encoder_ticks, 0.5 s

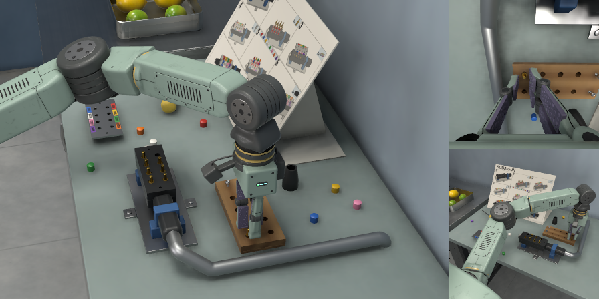R joints -18 106 85 71 76 100 124, 794 -196 47, 0 1 -100, -2 100 1, 18. Torso joints 582. Camera 521 -1103 905, 19 78 -60, 97 -24 0
1842,3257,3016,2861,2914,3184,3455,18,582

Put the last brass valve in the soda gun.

1841,3253,3018,2865,2916,3180,3454,0,582
